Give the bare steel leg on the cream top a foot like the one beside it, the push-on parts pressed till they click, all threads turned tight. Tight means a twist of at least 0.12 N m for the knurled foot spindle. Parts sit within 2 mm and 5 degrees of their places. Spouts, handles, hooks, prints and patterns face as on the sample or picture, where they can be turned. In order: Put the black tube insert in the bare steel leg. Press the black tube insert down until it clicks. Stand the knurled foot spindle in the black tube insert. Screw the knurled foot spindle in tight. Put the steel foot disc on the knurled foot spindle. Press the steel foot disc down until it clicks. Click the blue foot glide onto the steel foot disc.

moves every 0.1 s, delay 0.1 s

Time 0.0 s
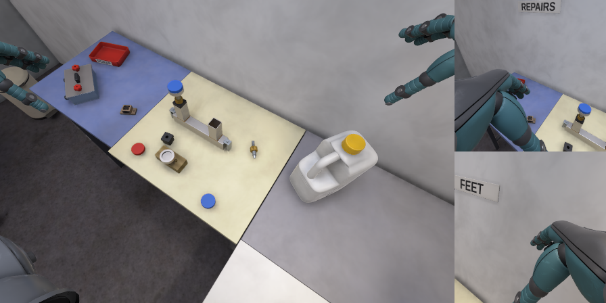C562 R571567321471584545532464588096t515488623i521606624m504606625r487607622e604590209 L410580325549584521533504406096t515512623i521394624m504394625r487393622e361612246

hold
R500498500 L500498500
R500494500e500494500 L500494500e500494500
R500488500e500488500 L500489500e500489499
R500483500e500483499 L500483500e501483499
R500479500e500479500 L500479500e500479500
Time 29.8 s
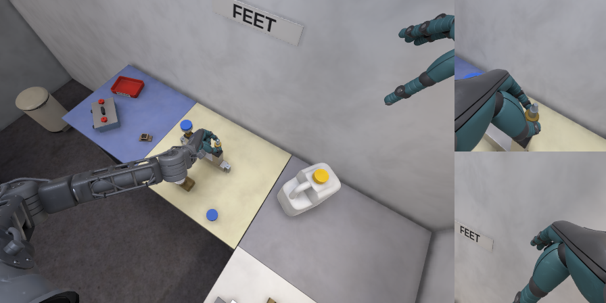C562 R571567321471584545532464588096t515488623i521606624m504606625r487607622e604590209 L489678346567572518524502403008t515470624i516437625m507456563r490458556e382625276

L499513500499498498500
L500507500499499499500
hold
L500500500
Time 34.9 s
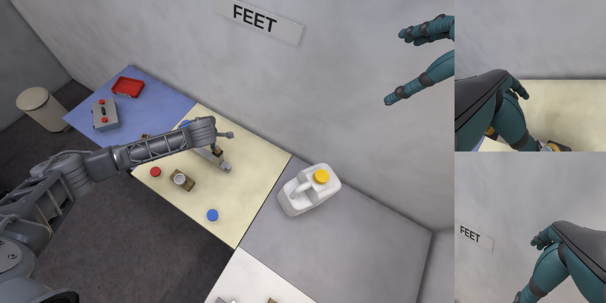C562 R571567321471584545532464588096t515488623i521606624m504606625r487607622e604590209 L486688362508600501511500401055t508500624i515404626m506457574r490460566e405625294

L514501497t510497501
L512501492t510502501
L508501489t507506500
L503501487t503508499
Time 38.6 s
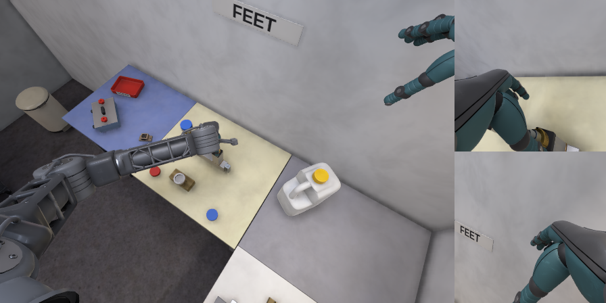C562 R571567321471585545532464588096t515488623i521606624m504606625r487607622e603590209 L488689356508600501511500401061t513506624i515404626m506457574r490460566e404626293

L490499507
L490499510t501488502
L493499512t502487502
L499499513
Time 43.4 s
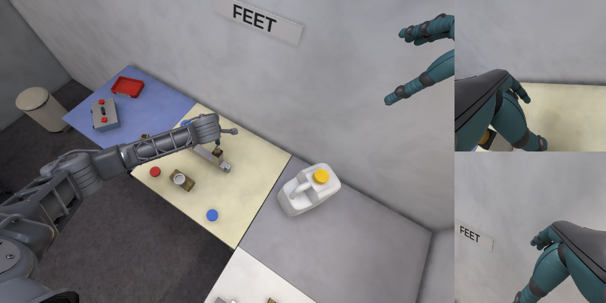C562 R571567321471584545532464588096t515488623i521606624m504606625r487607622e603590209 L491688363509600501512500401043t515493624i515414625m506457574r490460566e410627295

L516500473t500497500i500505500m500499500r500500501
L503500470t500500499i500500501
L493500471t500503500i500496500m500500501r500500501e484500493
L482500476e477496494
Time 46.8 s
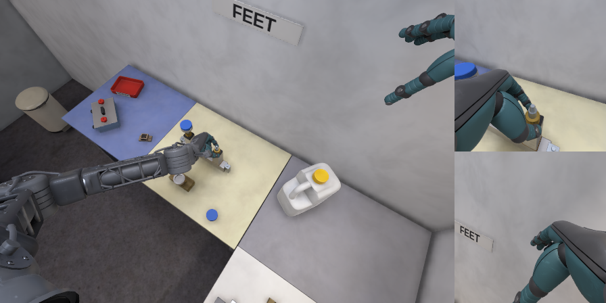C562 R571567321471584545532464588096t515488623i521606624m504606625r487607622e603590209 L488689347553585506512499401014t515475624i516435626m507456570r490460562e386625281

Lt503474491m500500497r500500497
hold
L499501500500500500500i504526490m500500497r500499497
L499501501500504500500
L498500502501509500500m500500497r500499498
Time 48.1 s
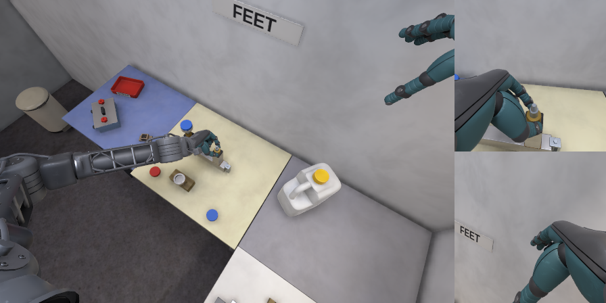C562 R571567321471584545532464588096t515488623i521606624m504606625r487607622e604590209 L488689347552585490482500402010t518471624i520439625m507455563r489457556e383616289

L501500499500504500500
L501500499500503499500
L501500499500503499500
L501500499500503500500
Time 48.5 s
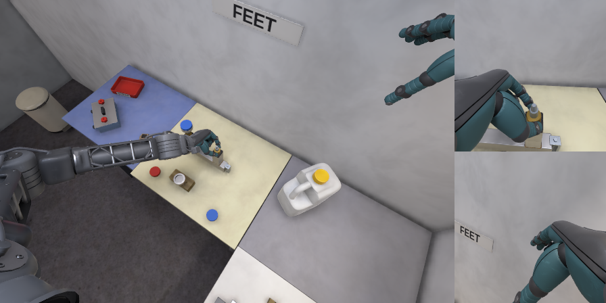C562 R571567321471584545532464588096t515488623i521606624m504606625r487607622e604590209 L488689347551585487476500403009t518471624i520439625m507455563r489457556e383613291

L501500499500503500500
L501500499500503500500
L501500499500503500500
L501500499500503500500
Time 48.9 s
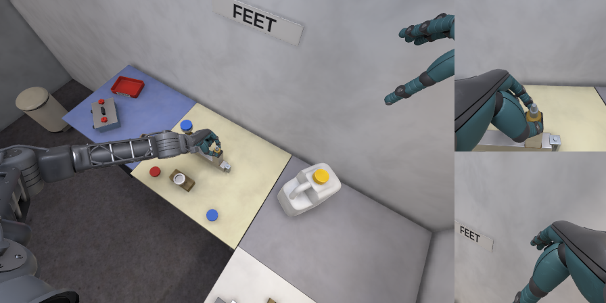C562 R571567321471584545532464588096t515488623i521606624m504606625r487607622e604590209 L488689348551585485473500404010t518471624i520439625m507455563r489457556e384612292

L501500499500503500500t498478493
L501500499500503500500
L501500499499503500500
hold
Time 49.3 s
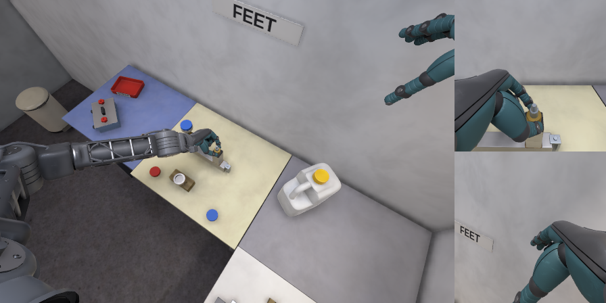C562 R571567321471584545532464588096t515488623i521606624m504606625r487607622e604590209 L488689348550585484470500405010t519472624i520439625m507455563r489457556e384611293

L501500499500502500500
L501500498500502500500t497478492
L501500499500502500500
L501500499500502500500
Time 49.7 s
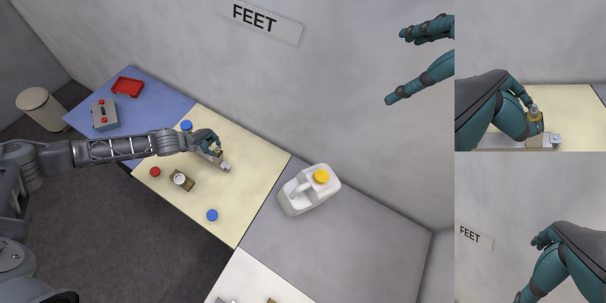C562 R571567321471584545532464588096t515488623i521606624m504606625r487607622e604590209 L488689348550585483468499405010t519472624i520439625m507455563r489457556e384610294

hold
Lt496478492
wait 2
Lt497488497i499511496
L501501498t501500500i500501500
Lt500502500i501498500
L500499499t500504500i501496500
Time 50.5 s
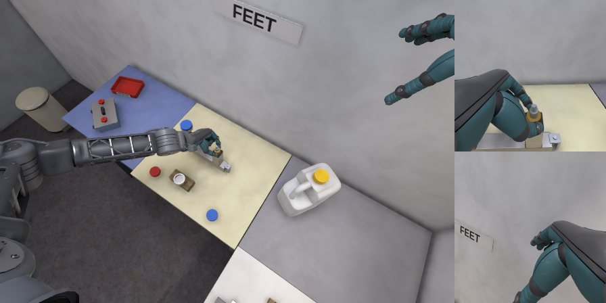C562 R571567321471584545532464588096t515488623i521606624m504606625r487607622e604590209 L488689348550585482467500406012t519473624i519437625m507455563r489457556e384610294

L497490500t499510499i501489500m500501503r500501502
L493479502500499499500t498521500i499474500m500500506r501502506
L486470503500497499500t497521500i497475500m500500506r501502508e483476500
L481470498500495499500i496484500m500500506r501502506e479473497
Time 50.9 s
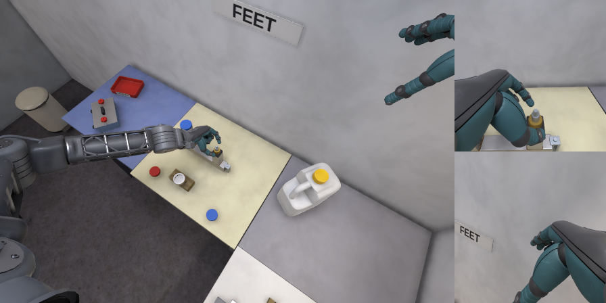C562 R571567321471584545532464588096t515488623i521606624m504606625r487607622e603590209 L486682348551585483468500405041t517491624i519414626m507456568r490459561e380604294

L471483489500493499500m500501505r500501504
L462501479499491499500t499502500i498499500m500501504r500500503
L460511475499489499500
L462512476500488498500
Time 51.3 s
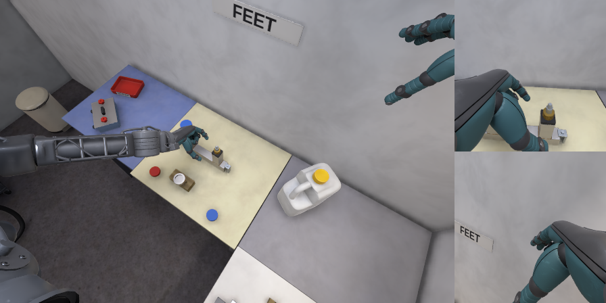C562 R571567321471584545532464588096t515488623i521606624m504606625r487607622e604590209 L474679343553584488478500402050t516498624i516409626m507457573r490460565e372597290

L464512477500488498500m499500501e482486482
L463514477499489498500e484484485
L463514477499489498500e486485486
L462516475500487497500e487489484
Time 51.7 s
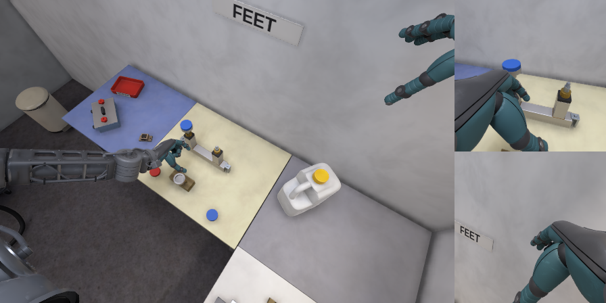C562 R571567321471584545532464588096t515488623i521606624m504606625r487607622e604590209 L459684334556583497494500400050t515498624i515409625m506457574r490460566e364591283

L464519475500486497500e489499480
L473524480499490498500e490515472
L484528487499494499500e493531464
L496527494e499536467
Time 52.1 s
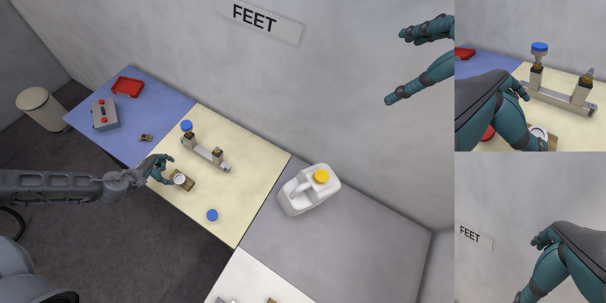C562 R571567321471584545532464588096t515488623i521606624m504606625r487607622e604590209 L446693325559581506510499401050t515498624i515409625m506457574r490460566e359595271

L504523498500499500500
L505513501
hold
hold
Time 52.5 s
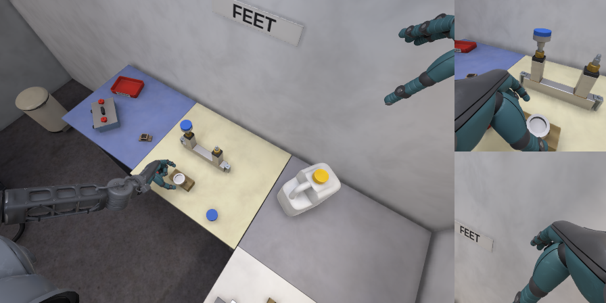C562 R571567321471584545532464588096t515488623i521606624m504606625r487607622e603590209 L447699325559581506511499401050t515498624i515409625m506457574r490460566e360603265

hold
L503508500500499500500t500494500i500505500
L506515501501499501500
L507518501
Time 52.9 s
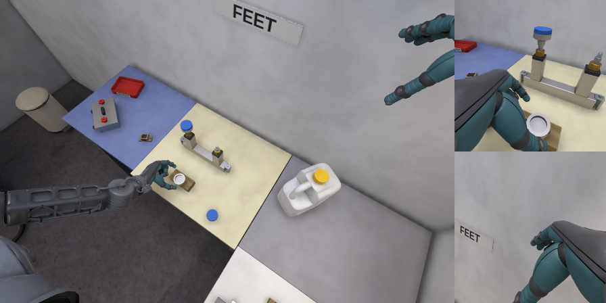C562 R571567321471584545532464588096t515488623i521606624m504606625r487607622e604590209 L448702325558581507512500401044t515494624i515413625m506457574r490460566e362607264

L506516501t500495500i500505500
L504513501t500495500i500505500
L504510500i500505500
L503506500t500496500i500505500
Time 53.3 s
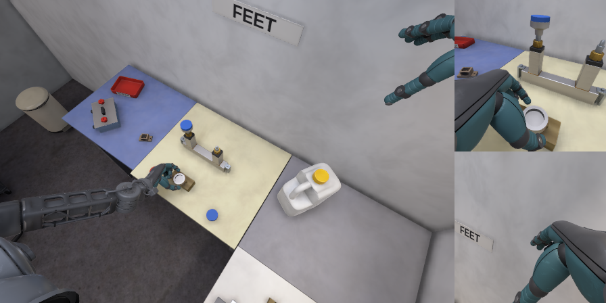C562 R571567321471585545532464588096t515488623i521606624m504606625r487607622e603590209 L450708325558581507512500401036t515488624i515418625m506457574r490460566e365613262

Lt500497500i500505500
Lt500497500i500505500
Lt500497500i500505500
Lt500496500i500505500
Lt500496500i500505500
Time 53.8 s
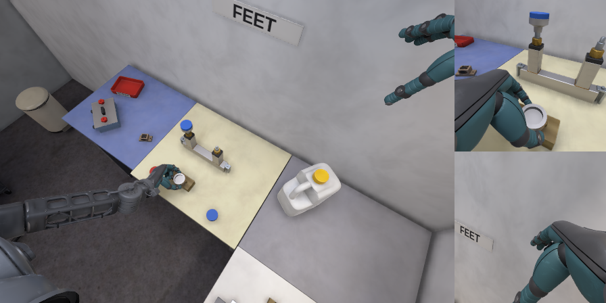C562 R571567321471584545532464588096t515488623i521606624m504606625r487607622e603590209 L450709325558581507512500401027t515483624i515425626m506457574r490460566e365614261

Lt500496500i499500500
Li500505499
Lt500490499i501512498m501500498r500500498
Lt501483497i502519496m501500497r500500497
L500498500t501482496i502519495m500500497
L499490500t501480496i502520495m500500497r500500497
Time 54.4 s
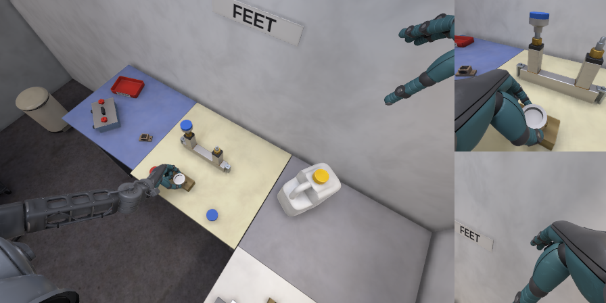C562 R571567321471584545532464588096t515488623i521606624m504606625r487607622e603590209 L450709325558581507512500401025t515482624i515427625m507457571r490460564e365614262

L500480501m500500497r500500497e493482512
L505470505t502480496m500500497e493475520
L513466508m500500497r500500497
L524464514
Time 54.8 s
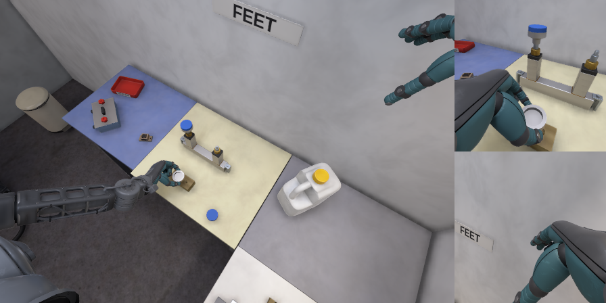C562 R571567321471584545532464588096t515488623i521606624m504606625r487607622e604590209 L452700326558581507512500401025t514482624i514427625m506457568r490460561e363608266

L533465519m500500497r500499497
L538465523
L538467522
L535469521499501499500m500499498r500499498
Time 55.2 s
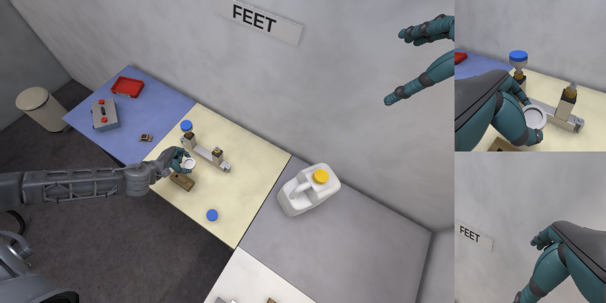C562 R571567321471584545532464588096t515488623i521606624m504606625r487607622e603590209 L467685335558581507512500401025t514482624i514427625m506457565r490459557e367605277

L533471519
L530474518500501500500
L528477515e515509514
L524480514e515508513
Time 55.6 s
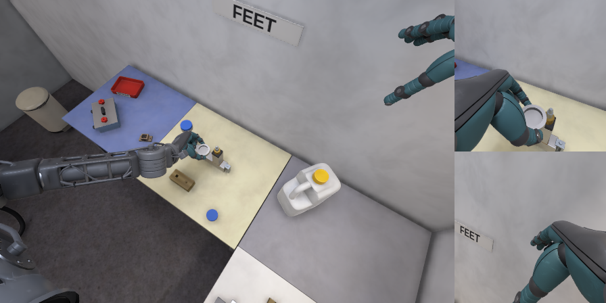C562 R571567321471585545532464588096t515488623i521606624m504606625r487607622e603590209 L480674342558581506511500401025t514482624i514427625m506456563r490458556e373609283

L522483513
L518491511
L514499508
L507506505
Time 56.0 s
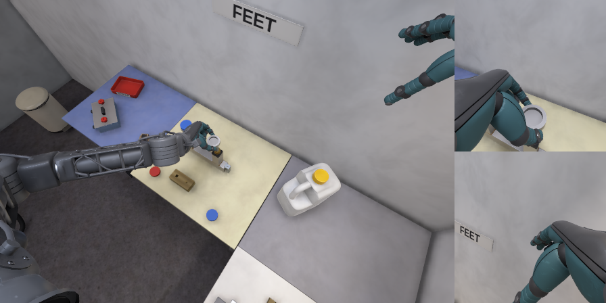C562 R571567321471585545532464588096t515488623i521606624m504606625r487607622e603590209 L487670347558581506511500401025t514482624i514427625m506456563r490458556e379613286

L502509502
L500507500
hold
hold
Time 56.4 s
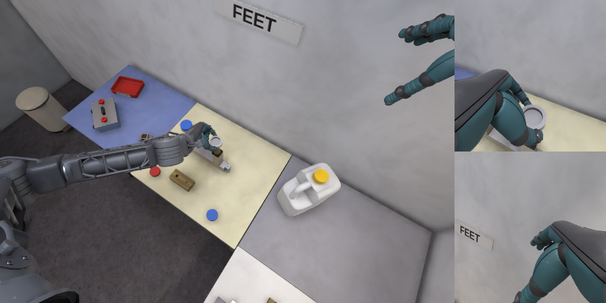C562 R571567321471584545532464588096t515488623i521606624m504606625r487607622e604590209 L488673347558581506511500401025t514482624i514427625m506456563r490458556e380615286

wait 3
L500500501
L501501502
L501503502
L501505501500499500500
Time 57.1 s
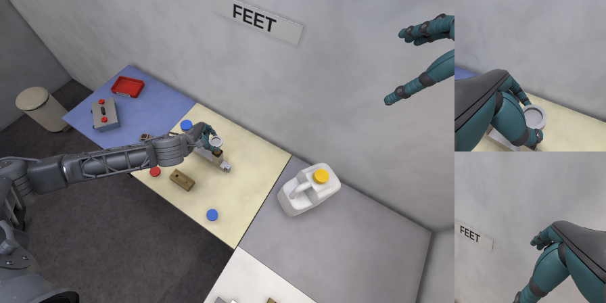C562 R571567321471584545532464588096t515488623i521606624m504606625r487607622e603590209 L488673347558581506511500401025t514482624i514427625m506456563r490458556e380616285

L500506500
L500506500
L500505500
L500505500
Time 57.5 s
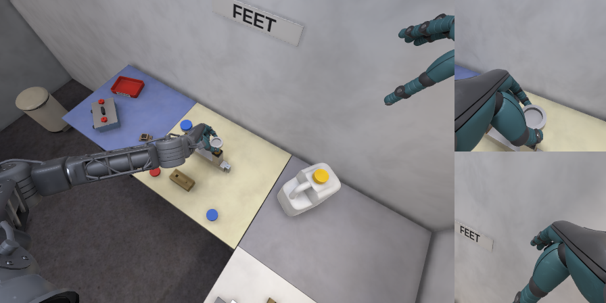C562 R571567321471584545532464588096t515488623i521606624m504606625r487607622e603590209 L488676347558581507512500401025t515482624i514428625m506456563r490458556e381617285

L499506500
L499506501
L500506501
L500506500
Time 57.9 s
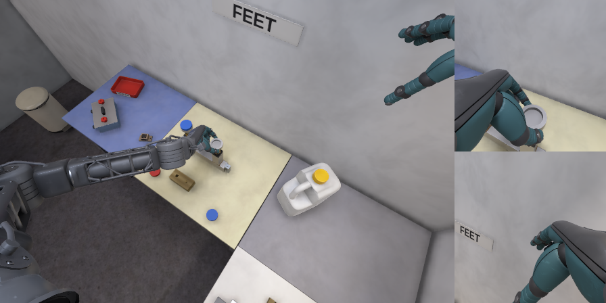C562 R571567321471584545532464588096t515488623i521606624m504606625r487607622e603590209 L488678347558581507512500401026t515482624i514428625m506456563r490458556e382618284

L500499500
Li503517496m500499499r499499500
hold
hold
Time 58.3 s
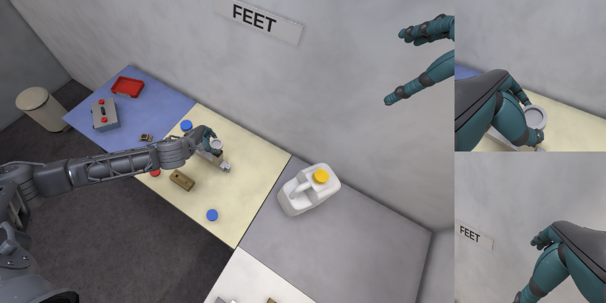C562 R571567321471584545532464588096t515488623i521606624m504606625r487607622e604590209 L488678347558581507512500401026t515483624i515428625m506455563r490457556e382618284

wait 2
L500501500t500487498i501511498
Lt500498500i500502500
Lt500502500i500498500
L500498500t500504500i500496500
L500490500t500507500i500492500m500501502r500501502
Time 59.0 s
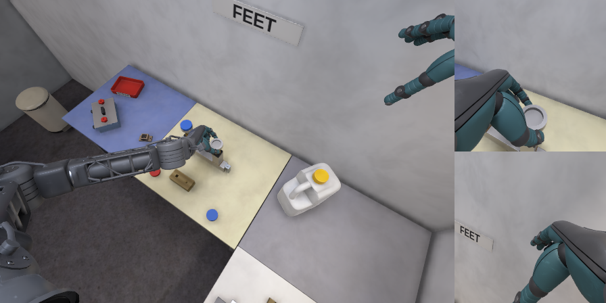C562 R571567321471584545532464588096t515488623i521606624m504606625r487607622e603590209 L488677347558581507512500401030t515485625i515426625m506455562r489457556e381618284

L500482502i500492500m500501506r500501505
L499483513499500504500t500502500r501503507
L498490522499500508500m500500506r501502507
L499499524499500509500m500500506
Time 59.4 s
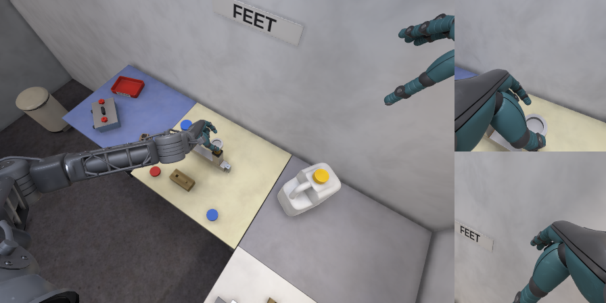C562 R571567321471584545532464588096t515488623i521606624m504606625r487607622e604590209 L488672352554584506512499401038t515490625i515418625m506456569r490460563e382615288

L499506517499500507500r500500503
L499508508m500500503
L499507503
L499508500m500500501
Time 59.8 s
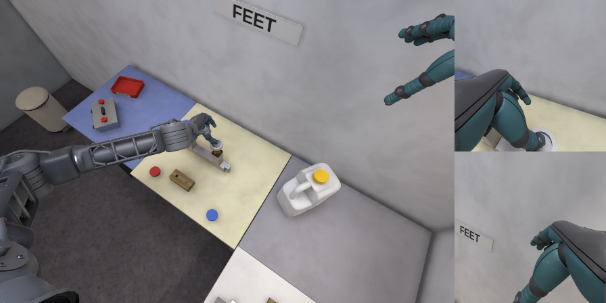C562 R571567321471584545532464588096t515488623i521606624m504606625r487607622e603590209 L487674357549587505512499401037t515489625i515418625m506456573r490460566e385616290

L499511499
L499513499
L499517498
L500520497t497497500
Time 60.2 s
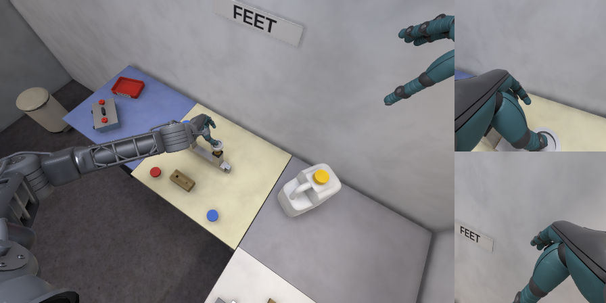C562 R571567321471584545532464588096t515488623i521606624m504606625r487607622e604590209 L486676357550587505512499401041t518492624i515418625m506456574r490460566e386617289

L501522496t496495500
L502523494t494493500
L503524493t492490500
Lt490489501
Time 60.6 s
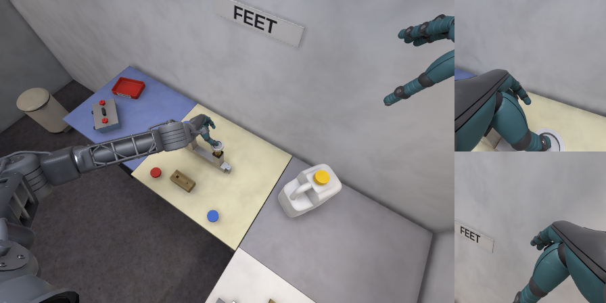C562 R571568321471584545532464588096t515488623i521606624m504606625r487607622e604590208 L486677358551586502511497401043t522495623i515418625m506456574r490460566e385617289

L504521493t489488501
L506512493t487486501e505507498
L506501492t486485500e503503500
L506489494t488486500
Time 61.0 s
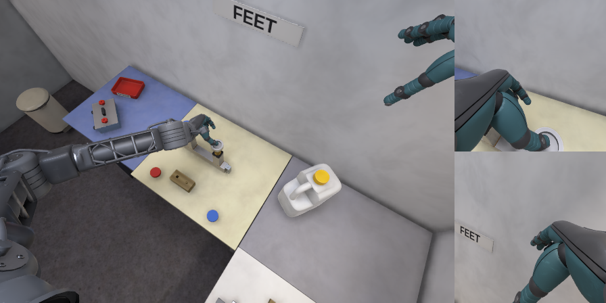C562 R571568321471584545532464588096t515488623i521606624m504606625r487607622e604590209 L487676357550586502511496401037t517489625i515418625m506456574r490460566e385615290

L503481498t490489499
L501482501t496496499
L500491501t504506500
Lt507509501
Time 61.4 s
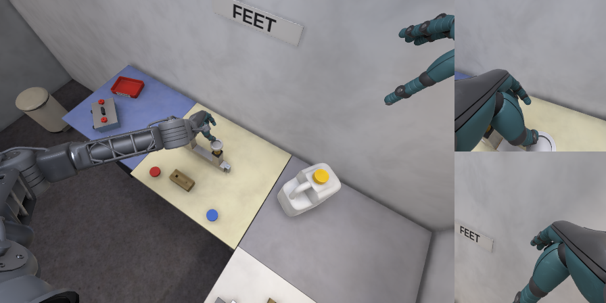C562 R571567321471584545532464588096t515488623i521606624m504606625r487607622e604590209 L487670356549587505512499401029t509481624i515418625m506456574r490460566e385614291

L500500500
L499499500t503508500i500496500
L497494494t501510500i499492500
L493489485500500498500i500493500
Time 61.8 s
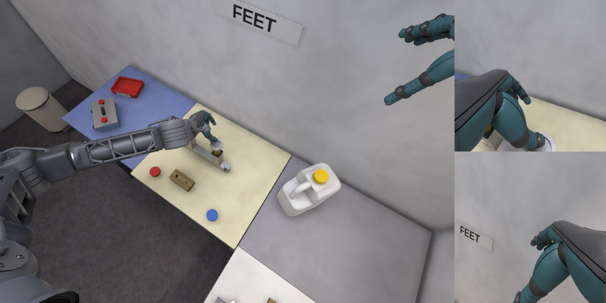C562 R571567321471584545532464588096t515488623i521606624m504606625r487607622e603590209 L487669356549587505512499401042t515492625i515414625m506456574r490460566e384614291

L486491473500500496500
L482498462501500495500
L481508453501500494500
L484515449501500494500e476484482
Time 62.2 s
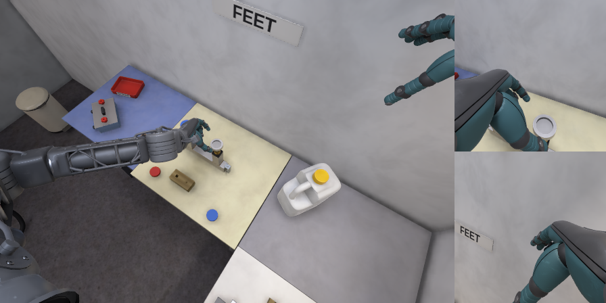C562 R571567321471584545532464588096t515488623i521606624m504606625r487607622e604590209 L481668342554584507512500401049t515497625i515410625m506456574r490460566e373607285

L487524448500500493500
L491529450500500492500
L494534451500500492500
L495535453501500493500
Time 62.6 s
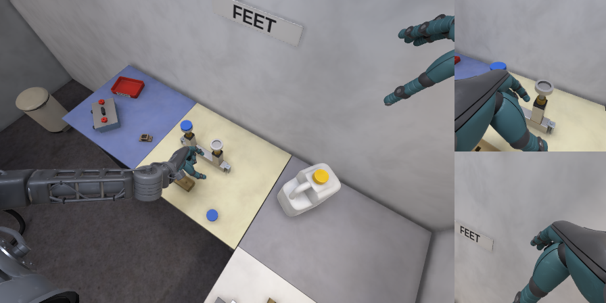C562 R571568321471584545532464588096t515488623i521606624m504606625r487607622e604590209 L477679321563578507512499401049t515497625i515410625m506456574r490460566e367608275

L495536454501500494500e496523462
L496536454501500493500e498522460
L497536455502500492500e501522456
L498537458502500492500
